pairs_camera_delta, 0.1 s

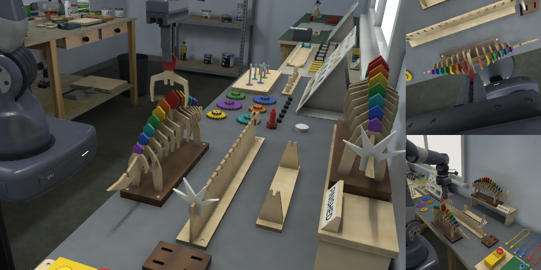R -75 -174 842, -3 91 41, -35 38 -86, 5. Base. Camera 491, 4 -91 -42

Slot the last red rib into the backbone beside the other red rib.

position x=-5 y=+38 z=+21 rotation rx=+0.2 ry=+0.0 rz=+0.1 grip=-5 | base forward=+0 left=+0 turn_left=+0.0
